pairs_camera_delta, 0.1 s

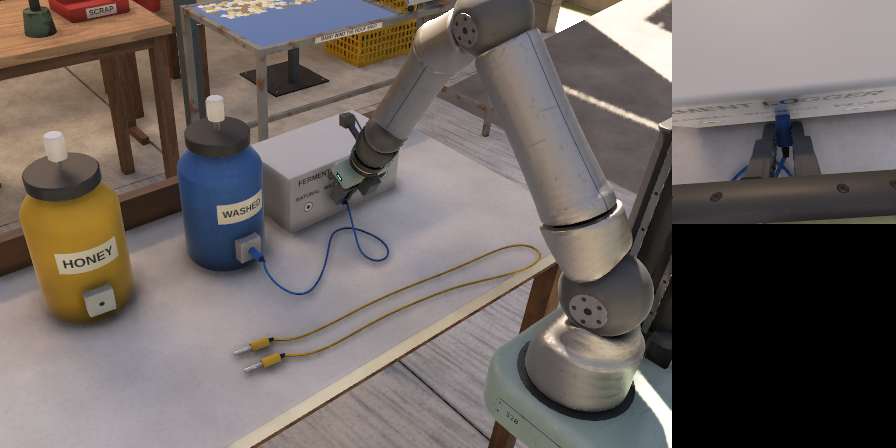R 12 -56 1335, -35 48 81, 77 -35 54, 14. Base. Camera 786, 3 -81 -58

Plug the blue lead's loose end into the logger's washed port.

position x=+2 y=+1 z=-2 rotation rx=-0.1 ry=+0.1 rz=+0.0 grip=-14 | base forward=+0 left=+0 turn_left=+0.0
